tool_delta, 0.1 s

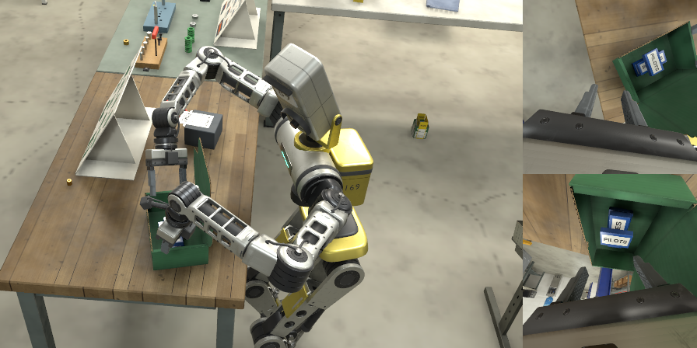R -185 1191 1311, 9 79 -60, 86 25 45, 82. L -148 1153 1077, -20 95 23, 45 -12 89, 43. Base. Camera 2199, 5 65 76, 100 -7 0

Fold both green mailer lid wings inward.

R520498451507489456495 L479521471488512533501 B500500500
